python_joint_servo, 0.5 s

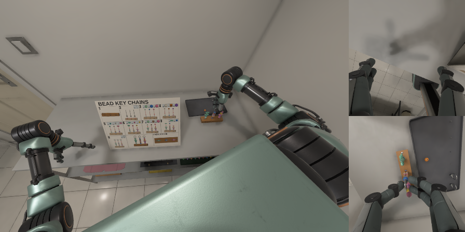R joints 0 62 106 63 -98 44, 415 -469 925, 0 0 -100, 87 -50 0, 7, tips 0 -13 145, 12 10 146, -12 12 146. L joints 23 17 90 17 -113 90, 522 340 876, 0 0 -100, 0 -100 0, 126, tips 0 75 145, 12 -74 147, -12 -74 147. Torso joints 734. Base. Camera 119 -33 1486, 52 -26 -81, -44 -90 0
right.servo_j([0.006, 1.076, 1.849, 1.093, -1.703, 0.768])
right.gripper.move(0.007)
right.move_thumb(0.000, -0.013, 0.145)
right.move_index(0.012, 0.010, 0.146)
right.move_middle(-0.012, 0.012, 0.146)
left.servo_j([0.407, 0.295, 1.568, 0.294, -1.975, 1.569])
left.gripper.move(0.126)
left.move_thumb(0.000, 0.075, 0.145)
left.move_index(0.012, -0.074, 0.147)
left.move_middle(-0.012, -0.074, 0.147)
torso.move(0.734)
base.move(0.000, 0.000, 0.000)

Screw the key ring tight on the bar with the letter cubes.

right.servo_j([0.024, 1.096, 1.865, 1.120, -1.724, 0.600])
right.gripper.move(0.012)
right.move_thumb(0.000, -0.015, 0.145)
right.move_index(0.012, 0.013, 0.146)
right.move_middle(-0.012, 0.014, 0.146)
